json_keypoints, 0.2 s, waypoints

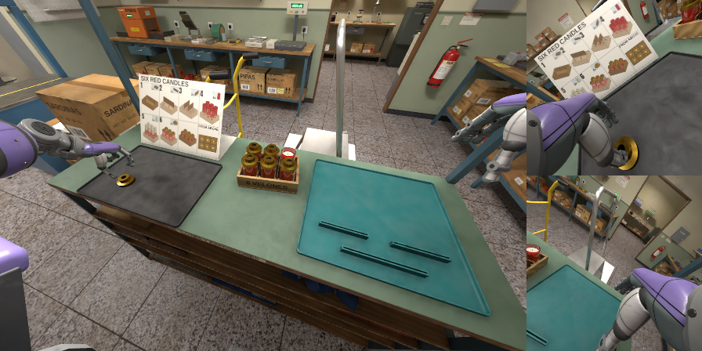R 497 -253 307, 0 0 -100, 100 0 0, 96, tips 15 -12 123, 21 106 124, 4 106 125, -13 107 122. L 409 659 68, 0 -1 -100, -100 2 0, 51, tips 15 -14 124, 24 -80 126, 6 -80 125, -10 -40 66. Base. Camera 139 26 508, 66 23 -72, 32 -95 0
{"right": {"points": [496.4, -252.6, 426.8, 438.7, -252.5, 306.7, 554.7, -252.9, 307.0], "thumb": [15.0, -12.1, 123.1], "index": [21.1, 105.7, 124.2], "middle": [4.0, 106.3, 125.3], "ring": [-12.5, 106.7, 121.6]}, "left": {"points": [409.1, 659.4, 188.2, 374.0, 659.2, 68.1, 444.8, 658.1, 68.3], "thumb": [15.3, -13.8, 124.1], "index": [23.6, -79.6, 125.5], "middle": [6.4, -79.7, 125.4], "ring": [-9.9, -40.2, 66.0]}, "base": [0.0, 0.0, 0.000]}

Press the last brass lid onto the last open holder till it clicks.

{"right": {"points": [496.6, -253.1, 426.7, 438.9, -253.0, 306.6, 554.9, -253.4, 306.9], "thumb": [14.9, -12.0, 123.1]}, "left": {"points": [403.6, 670.8, 178.7, 368.4, 670.1, 58.6, 439.4, 669.9, 58.8], "thumb": [15.0, -13.4, 124.2], "index": [24.1, -79.6, 125.3], "middle": [5.9, -79.7, 125.4], "ring": [-9.9, -40.5, 65.7]}}
